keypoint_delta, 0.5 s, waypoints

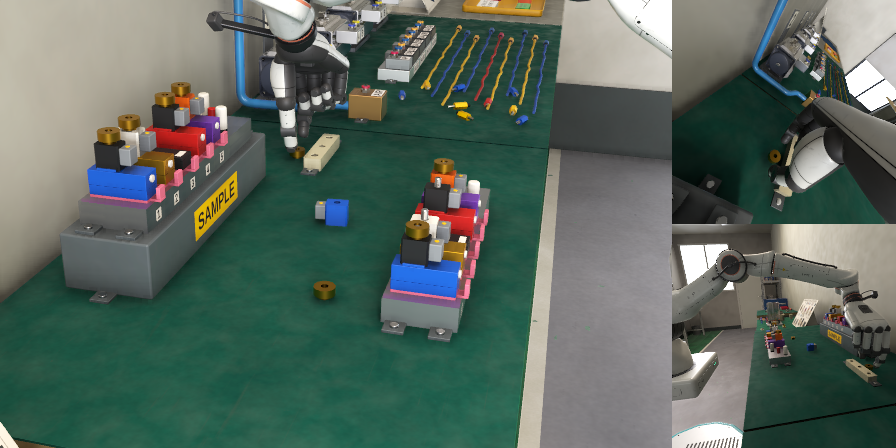R -56 474 1406, 0 100 0, 25 0 97, 29, tips 21 31 177, 22 102 178, 9 62 106, -14 57 93, -31 56 84. Base. Camera 517, 1 41 91, 100 -2 0

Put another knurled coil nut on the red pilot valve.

R500521500503500511497500488t501512498i501488498m500500499r500501499l501500500 B500500500
